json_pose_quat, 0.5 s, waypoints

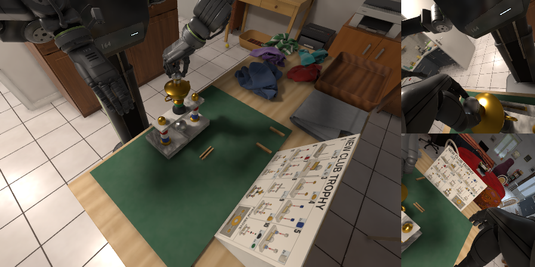R 403 -198 354, -7 -2 -100, 100 4 -7, 81, tips 13 -13 102, 18 92 103, 3 92 104, -11 92 101, -23 89 85. L 404 2 316, 1 0 -100, 69 72 1, 15, tips 14 -20 104, 12 -59 105, 6 -37 53, -8 -35 48, -18 -35 43. Base. Camera 777 -321 657, -39 47 -79, 74 67 3
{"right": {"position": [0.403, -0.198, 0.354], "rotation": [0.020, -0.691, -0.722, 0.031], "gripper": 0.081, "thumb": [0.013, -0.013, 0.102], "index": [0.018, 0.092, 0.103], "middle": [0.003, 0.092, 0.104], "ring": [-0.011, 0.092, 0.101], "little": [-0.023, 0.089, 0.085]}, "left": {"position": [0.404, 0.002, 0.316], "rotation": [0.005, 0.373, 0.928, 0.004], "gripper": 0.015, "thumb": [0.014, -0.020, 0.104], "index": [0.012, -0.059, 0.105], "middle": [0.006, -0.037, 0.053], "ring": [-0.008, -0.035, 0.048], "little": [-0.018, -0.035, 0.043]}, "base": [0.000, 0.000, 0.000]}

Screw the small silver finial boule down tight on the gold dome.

{"right": {"position": [0.403, -0.197, 0.354], "thumb": [0.013, -0.014, 0.101], "index": [0.018, 0.092, 0.102], "little": [-0.024, 0.090, 0.084]}, "left": {"position": [0.403, 0.002, 0.316], "rotation": [0.002, 0.458, 0.889, -0.001], "gripper": 0.000, "thumb": [0.014, -0.038, 0.099], "index": [0.015, -0.039, 0.099], "middle": [0.006, -0.038, 0.053], "ring": [-0.009, -0.036, 0.047], "little": [-0.018, -0.034, 0.043]}}
